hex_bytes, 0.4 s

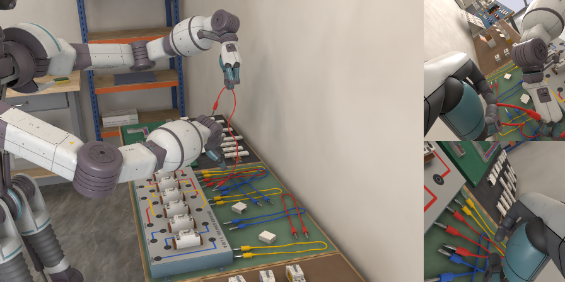R 16 742 1550, 42 89 15, -20 -7 98, 11, tips 24 35 133, 26 80 135, 8 54 92. L 49 459 1595, 0 100 -4, -25 4 97, 0, tips 25 -49 133, 28 -65 135, 8 -56 79. Base. Camera 843, -1 38 92, 100 4 0

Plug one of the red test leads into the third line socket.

800800800800800800E71800800800800800800800800800800800800800800800FFF800800800800800800800800800800800800
